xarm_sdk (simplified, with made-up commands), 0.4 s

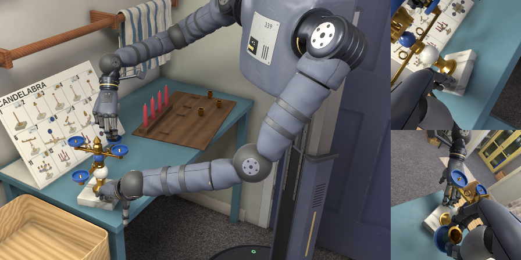R 477 -270 183, -1 -1 -100, 42 91 -1, 19, tips 14 29 124, 24 64 125, 6 63 125, -10 40 60, -21 40 54. L 526 -67 36, 12 -14 -98, -13 98 -16, 96, tips 15 12 123, 21 -106 124, 4 -106 125, -13 -107 122, -28 -104 102. Base. Camera 735 935 882, -36 -79 -49, -91 40 3
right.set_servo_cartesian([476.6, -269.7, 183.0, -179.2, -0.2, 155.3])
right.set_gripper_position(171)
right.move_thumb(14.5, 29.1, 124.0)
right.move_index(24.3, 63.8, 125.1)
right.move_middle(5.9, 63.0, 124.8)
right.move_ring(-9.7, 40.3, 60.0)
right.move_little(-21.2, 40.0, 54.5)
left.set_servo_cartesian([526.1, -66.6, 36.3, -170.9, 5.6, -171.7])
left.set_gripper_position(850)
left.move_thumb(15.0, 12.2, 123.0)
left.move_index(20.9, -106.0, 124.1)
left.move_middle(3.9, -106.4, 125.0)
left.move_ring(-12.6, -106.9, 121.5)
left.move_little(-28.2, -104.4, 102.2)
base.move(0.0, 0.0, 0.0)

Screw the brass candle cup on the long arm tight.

right.set_servo_cartesian([476.3, -268.1, 182.9, -179.9, 0.0, 107.8])
right.set_gripper_position(39)
right.move_thumb(16.3, 42.6, 120.4)
right.move_index(22.9, 56.5, 123.0)
right.move_middle(6.3, 56.6, 122.7)
right.move_ring(-9.7, 41.4, 57.2)
right.move_little(-21.3, 41.1, 52.2)
left.set_servo_cartesian([526.2, -66.5, 36.2, -170.9, 5.6, -171.7])
left.set_gripper_position(849)
left.move_thumb(15.0, 12.0, 123.1)
left.move_index(20.8, -105.1, 123.9)
left.move_middle(3.9, -106.0, 125.6)
base.move(0.0, -0.1, 0.0)
